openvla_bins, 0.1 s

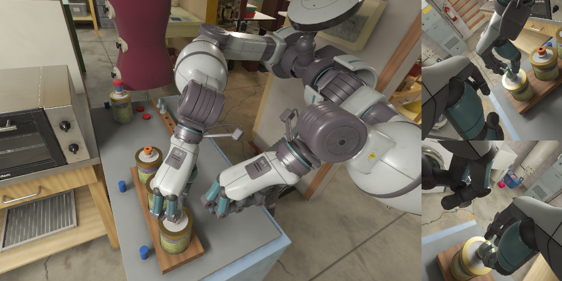R -84 157 531, -12 76 63, -47 52 -71, 23, tips 22 35 153, 34 79 154, 9 78 154. L 50 150 483, -11 76 64, 95 -11 29, 23, tips 24 -28 133, 25 -88 135, 9 -54 92. Camera 673, 11 -76 -64

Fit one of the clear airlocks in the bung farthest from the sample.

127 131 130 128 128 128 16 128 128 128 128 128 128 128 128 128 128 128 128 128 128 128 51 128 128 128 128 128 128 128 128 128
